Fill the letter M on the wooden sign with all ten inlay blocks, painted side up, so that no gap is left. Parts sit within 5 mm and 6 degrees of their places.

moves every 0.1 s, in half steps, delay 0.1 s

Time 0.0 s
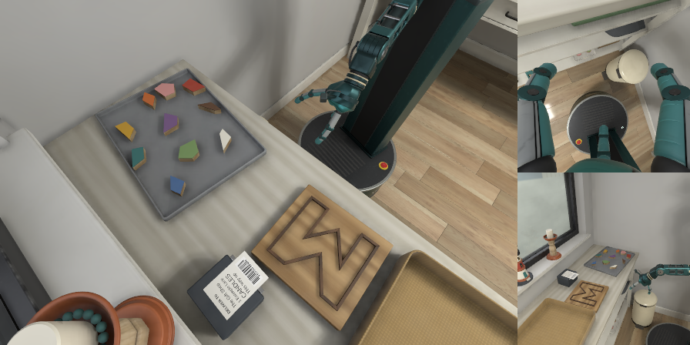C562 R547670391455589505505497600148t500416653i573542653m427542653e612598456

hold
R493488493501496501500t500506500i495497500m505497500
R481468482507490505500t500512500i490494500m510494500
R461448462515478508500t500511500i490494500m510494500
R441436440522464513500t500509500i491495500m509495500
R429428427525454515500t500506500i491495500m509495500
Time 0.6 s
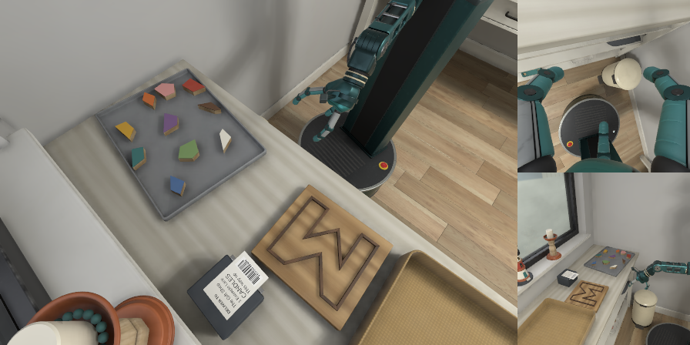C562 R542662385450586506493490599128t500427653i563536653m437536653e610598453

R428428422525450515500t500505500i491495500m509495500
R432426421522448515500t500505500i491495500m509495500
R436424420522446515500t500507500i491495500m509495500
R442422420519444515500t500508500i491495500m510495500
R446418419516442515500t500508500i490494500m510494500
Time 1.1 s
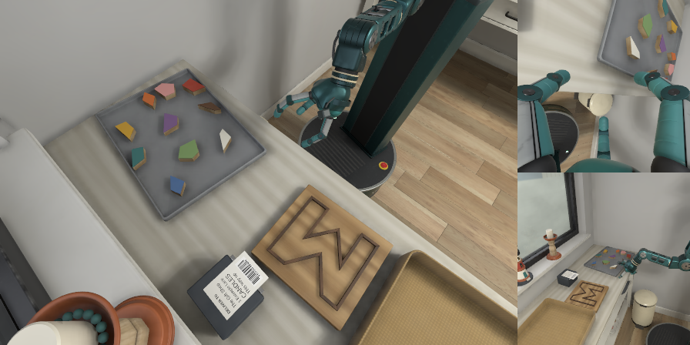C562 R523642364437578496453466582103t500437653i550529653m450529653e595598434

R452414420513440515500t500508500i490494500m510494500
R458412420512438516500t500508500i490494500m510494500
R465408422510438518500t500508500i491495500m509495500
R472402423509436516500t500508500i495497500m505497500
R480398430508434515500t500511500i496498500m504498500
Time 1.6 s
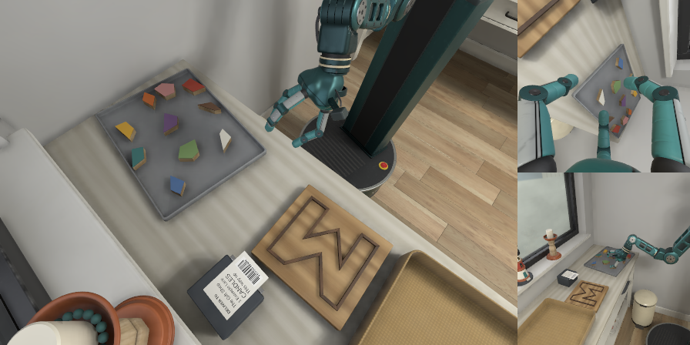C562 R512619342436570468424449541073t500449653i536521653m464521653e579590417

R485394433506432516500t500501499i498499499m502499499
R493406444503440516500t500507499i488493497m512493497
R498426459502454511500t500503500i499500500m501500500
R501454477501472507500t500505500
R502480490500488503500i502501501m498501501
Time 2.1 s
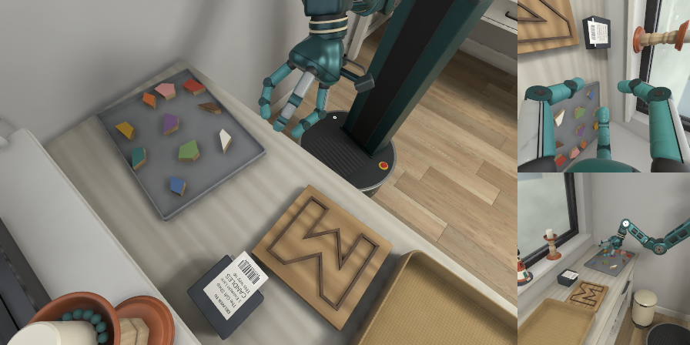C562 R510595327451565441421438498056t500458652i530517652m471517652e565578404

R501496499t500502500i503501500m497502500
R500500500500500500500t500502500
Rm498501500
R500506500
R500516500e500516500
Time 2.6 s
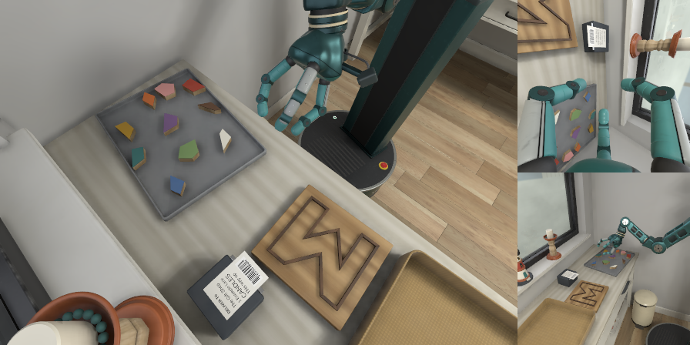C562 R510594326452564440422438496061t500461652i533519652m467519652e564577403

R501530501e500532500
R501544501e500542500
R500552500e503546503
R499554499e501546501
R500546500e500544500
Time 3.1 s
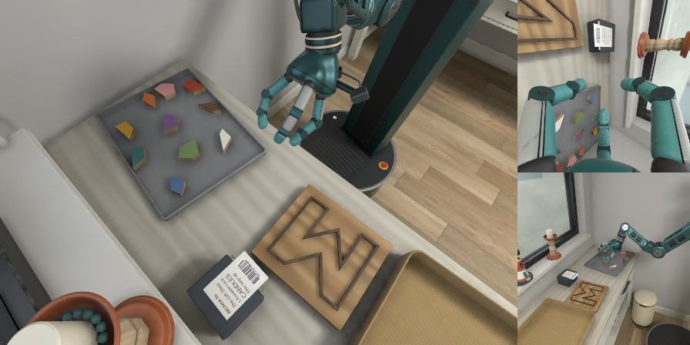C562 R510604327452564440422438496061t500461652i534519652m467519652e564585403

R500540500e499542499
R500540500e500542500
R500540500e500542500
R500542500e500542500
R500542500e500542500
